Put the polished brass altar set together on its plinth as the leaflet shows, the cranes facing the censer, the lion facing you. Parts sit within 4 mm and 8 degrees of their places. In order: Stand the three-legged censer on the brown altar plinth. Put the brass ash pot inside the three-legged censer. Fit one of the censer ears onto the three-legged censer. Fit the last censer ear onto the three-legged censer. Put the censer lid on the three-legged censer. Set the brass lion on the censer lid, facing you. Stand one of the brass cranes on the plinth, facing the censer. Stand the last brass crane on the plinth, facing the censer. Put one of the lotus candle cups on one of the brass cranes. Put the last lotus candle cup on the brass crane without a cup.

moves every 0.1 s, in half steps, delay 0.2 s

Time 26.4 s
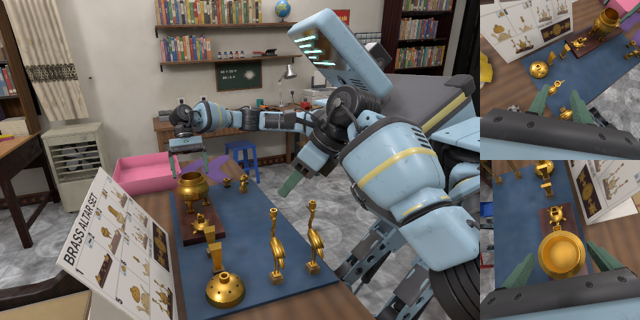C520 R454595475516585450404500471099e508564546 L521570391449582527547500588040e573571319

R533476405498500498500e485488464
R538490387496500498500e483488457
R540502381e484496451
R540508381496500500500
R540510381
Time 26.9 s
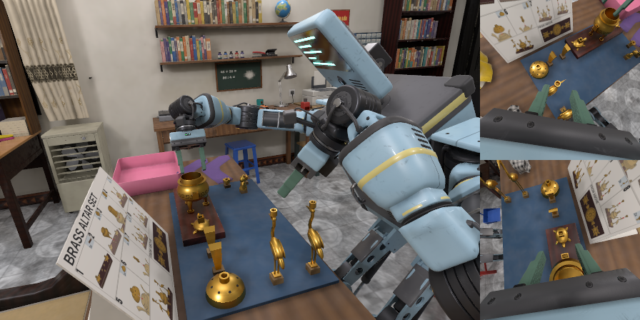C520 R461586456516584448404501471058e505560538 L521570391449582527547500588040e573572319

R540520383496500498500
R540526385
R538536387496500498500
R533546399
R527560419496502500500
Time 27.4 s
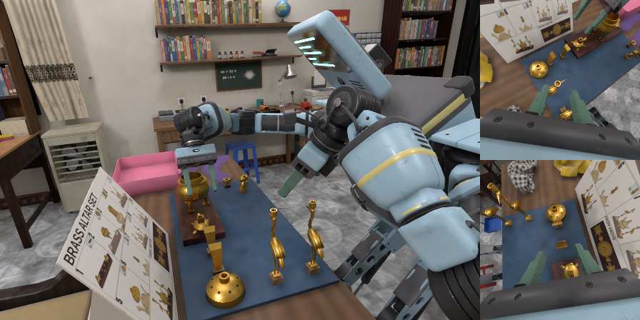C520 R472591424517582446404501471058e500562519 L521570391449582527547500588040e573572319

R518558445
R511544470
R504524488
hold
hold
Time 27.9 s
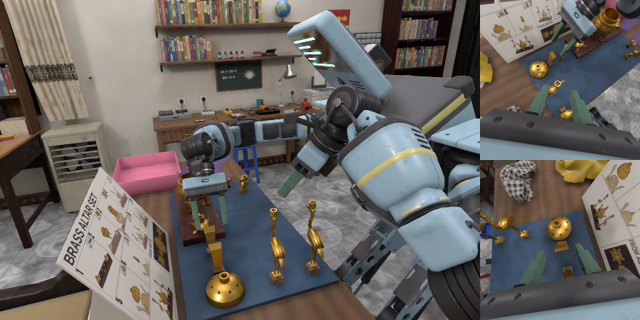C520 R478604405517581444404501471058e500568506 L521570391449582527547500588040e573572319

hold
R500506498
R500514494
R500526490
R502532488500498500500e502510492
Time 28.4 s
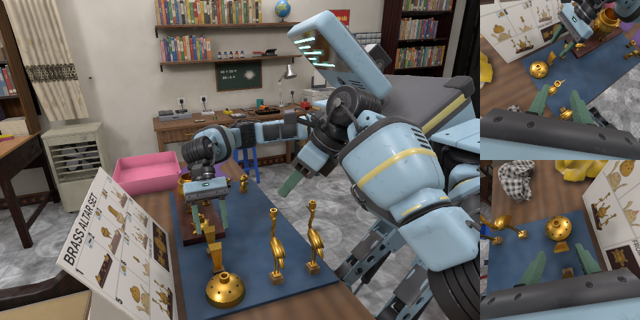C520 R479606404517581444404500471058e500569506 L521569391449582527547500588040e573572319

R502534490
R502532490
R502524492
R500514496500500500460
R500506498500500500460
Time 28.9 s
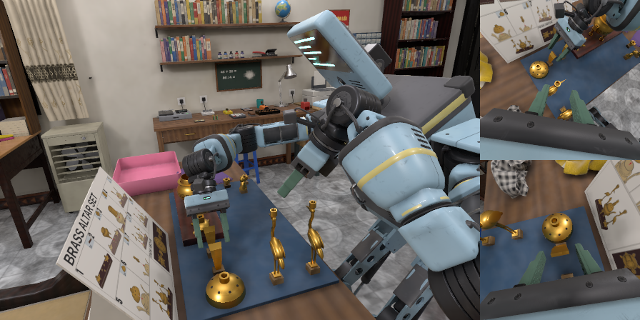C520 R479615401518581444404500470058e500573503 L521570391449582527547500588040e573572319

R500502500500500500460
R500500500500500500460
R500500500500500500466
hold
R500498500
R500492500
R500480502
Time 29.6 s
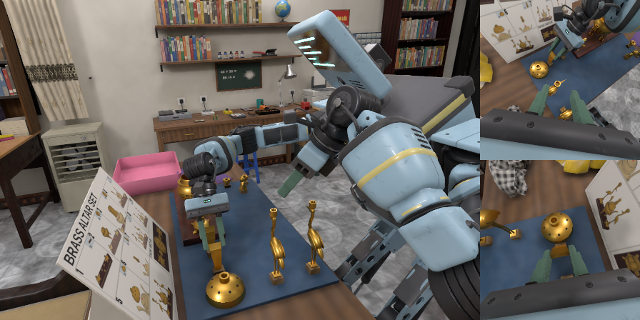C520 R479616401518581444404500470033e500574503 L521570391449582527547500588040e573572319

R500462504
R498446512
R491434532
R484428554
R476426573
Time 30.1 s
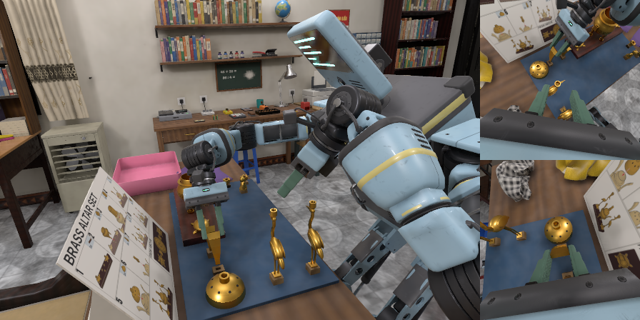C520 R479607403518581444404500470033e500570504 L521570391449582527547500588040e573572319

R471428587
R469432593500500500500
R469438595
R469440597e512472560
R469442599502500500500e514468556
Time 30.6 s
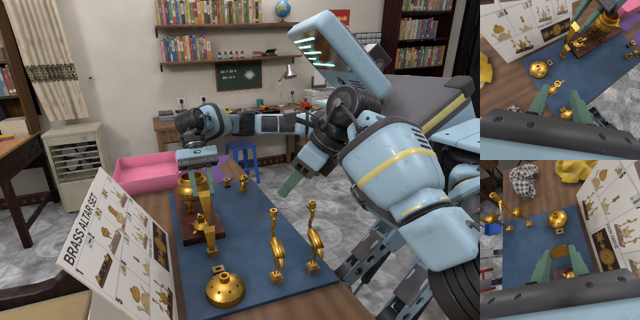C520 R471587425517581444404500471033e500562518 L521570391449582527547500588040e573572319

R469446601
R467450601
R467454603
R467460605
R465466607
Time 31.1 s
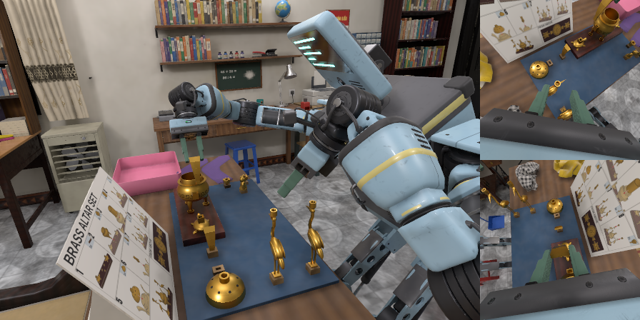C520 R462573452517581445404500471033e504555533 L521569391449582527547500588040e573572319

R464478609502502500500
R464494609
R467514603
R471544587
R476566567
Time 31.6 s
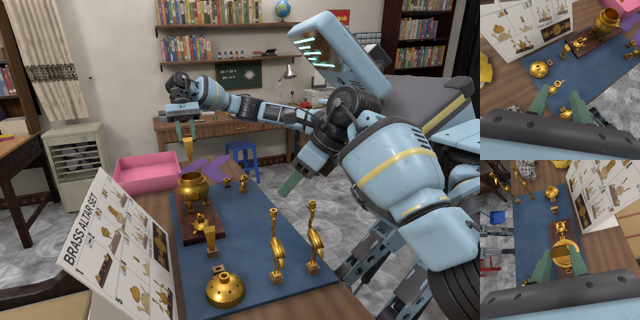C520 R453567481517582445404501472033e507553542 L521569391449582527547500588040e573572319

R485572542502500500500e511524524
R491566524
R498546508
R500526502
R500508500
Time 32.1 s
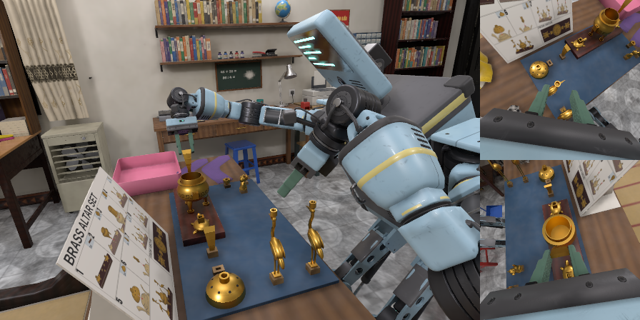C520 R448583495517582446404501472033e510558548 L521569391449582527547500588040e573572319

hold
hold
R500502500500500502500
R502504498
R502508500
R500512500
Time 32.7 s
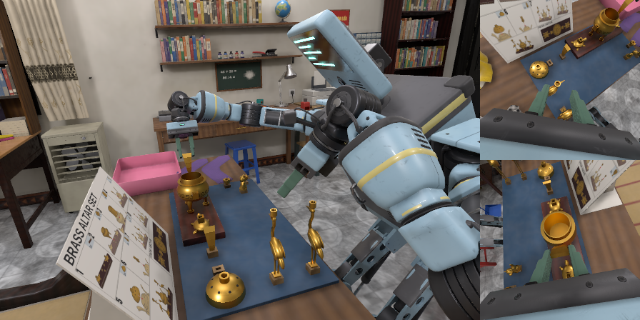C520 R448586495516582446404500471033e510560549 L521570391449582527547500588040e573572319

R500514500
R500514500
R500516500
R500520500
R500516500
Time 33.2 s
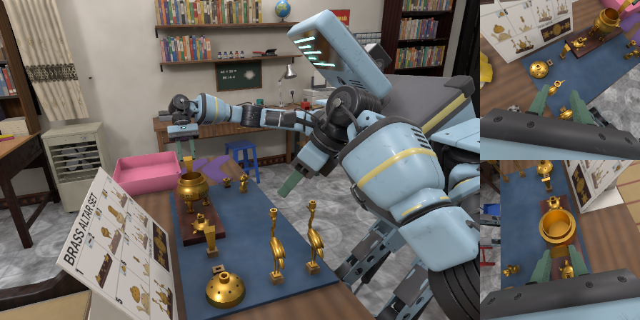C520 R448589495516582446404500471033e511562550 L521570391449582527547500588040e573572319

R500510500
hold
hold
hold
hold
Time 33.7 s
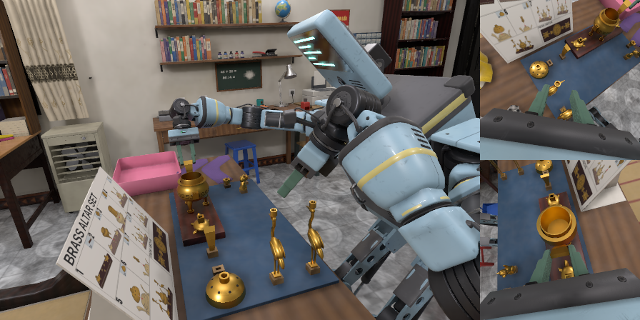C520 R448593495516582445404500471033e511563551 L521570391449582527547500588040e573572319

hold
hold
R502502500
hold
hold
R500502500
R500502500500500500525
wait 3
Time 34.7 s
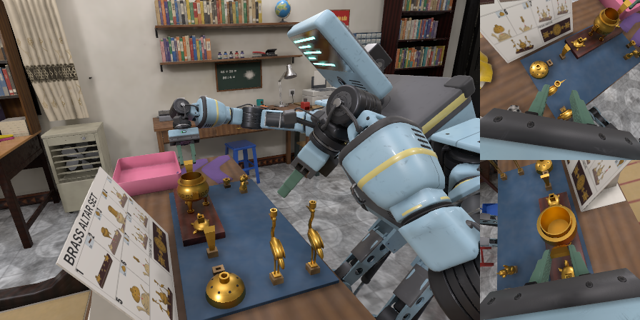C520 R449593495516582445404500472041e511563551 L521570391449582527547500588040e573572319

R500494500
R500486504
R500474502
R500460498
R507460480502500502500
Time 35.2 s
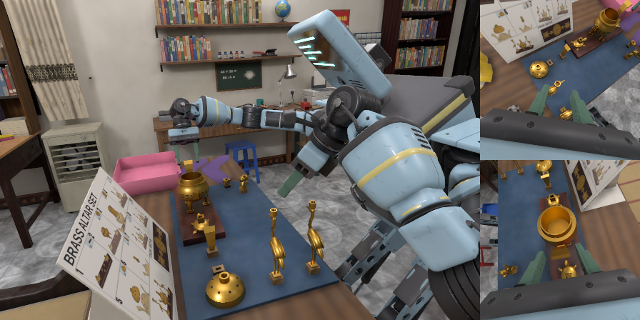C520 R449592495516582445404500472058e511563551 L521570391449582527547500588040e573572319

R518472453506500502500
R526486425506500502500
R531502405506500500500
R533514397508500500500
R533520395508500502500e483498465
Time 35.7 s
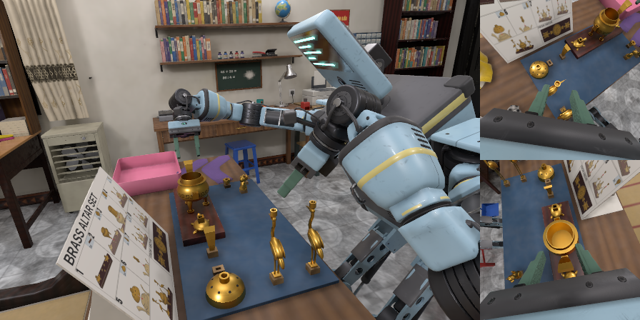C520 R452583486514584448404499472058e510560548 L521569391449582527547500588040e573572319

R535522395508500502500e485496463
R535524397508500502500e482496453
R533526397506500502500
R533528395506500502500
R535534397508500500500
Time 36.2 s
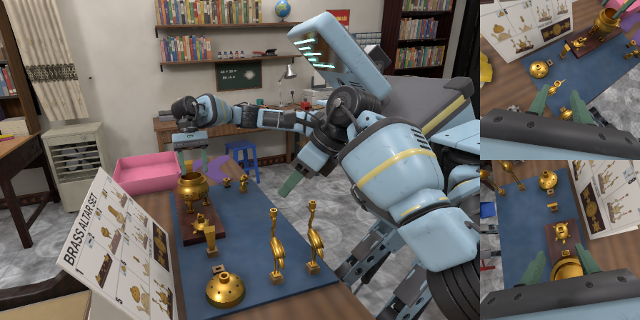C520 R461589458513588455404500472058e505559538 L521569391449582527547500588040e572572319

R533534399508500500500
R529540411506500502500
R524546427504500502500
R518542449504500502500
R509530472
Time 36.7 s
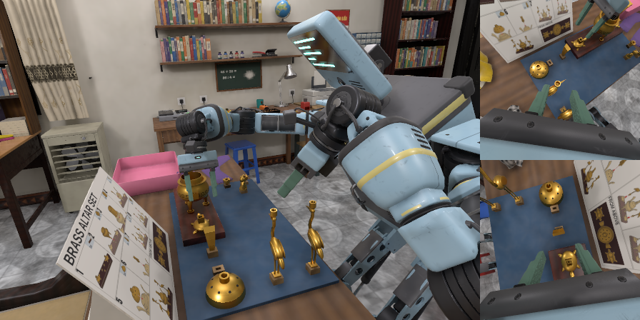C520 R471598430512591461404500471058e500561519 L521570391449582527547500588040e573572319

R502518488
hold
R500502500
hold
hold
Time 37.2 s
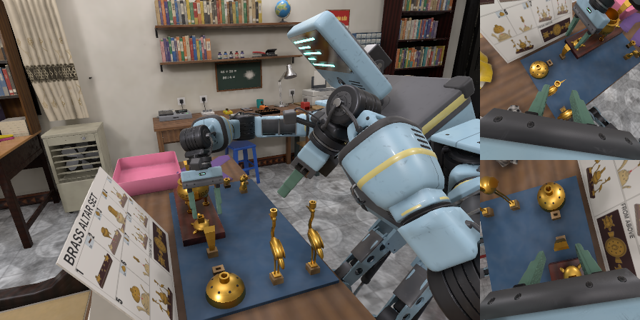C520 R473605423511592463404500471058e500564513 L521569391449582527547500588040e573572319

R500506498
R500514498
R500526496
R500534494500498498500
R500536492
R500532494
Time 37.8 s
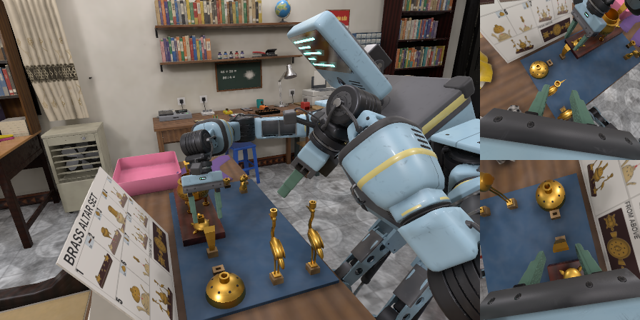C520 R473609422511592463404500471058e500565513 L521570391449582527547500588040e573572319

R500524496
R502516498500500500460
R502508498500500500460
R500502500500500500460
R500500500500500500461
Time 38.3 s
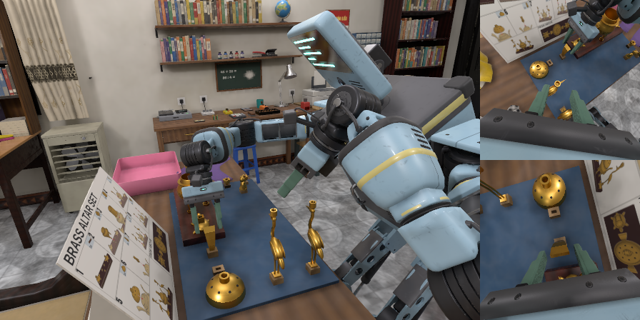C520 R474616421513592463405501470046e500569511 L521570391449582527547500588040e573572319

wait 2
R500498500
R500490500
R500478500
R500464502500504502500e500472506
R500454504500510500500
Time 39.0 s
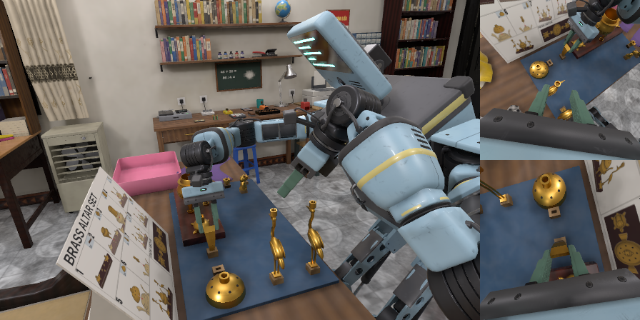C520 R474616421513592463404501470033e500569511 L521570391449582527547500588040e573572319

R502452508500522500500
R502458512500536500500
R501466518500548500500
R501472524500554500500
R501476524500558500500
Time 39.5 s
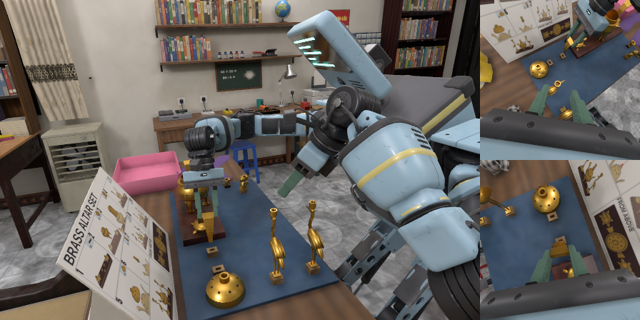C520 R474605422506592462401500487033e500562515 L521570391449582527547500588040e573572319

R501478524500558498500
R499480524500558498500
R499480524500558500500
R497480524500558500500
R497480522500558500500
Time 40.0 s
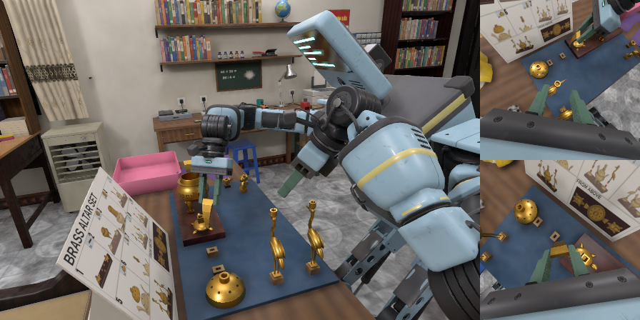C520 R474598429485592464408500539033e501556523 L521570391449582527547500588040e573572319

R495482522500560498500
R495484520500558498500e504468492
R495482520500558500500e504468490
R495480522502558500500
R493484522502558498500
